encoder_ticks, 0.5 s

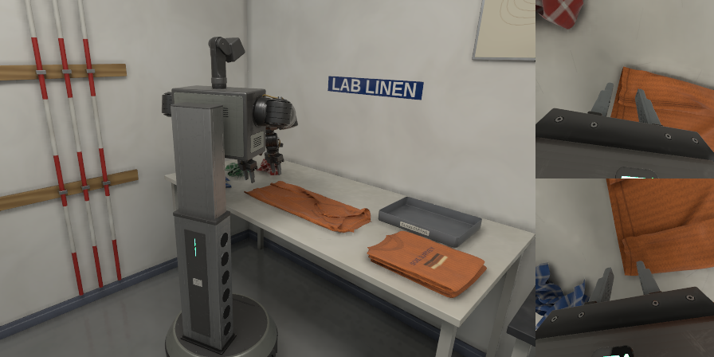R joints 78 -12 -109 97 -81 -27 43, 404 49 82, 26 -1 -97, -36 -93 -9, 42. L joints 80 -6 -108 65 -62 -16 -41, 590 -29 82, 27 -6 -96, -37 -93 -5, 40. Torso joints 824. Base. Camera -1283 -847 736, 86 40 -32, 43 -91 1
2937,1911,805,3154,1130,1737,2542,42,2962,1983,819,2789,1339,1867,1576,40,824,0,0,2048

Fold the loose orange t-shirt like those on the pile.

2948,1874,741,3097,1169,1792,2535,45,2935,2002,813,2793,1398,1861,1543,44,824,0,0,2048
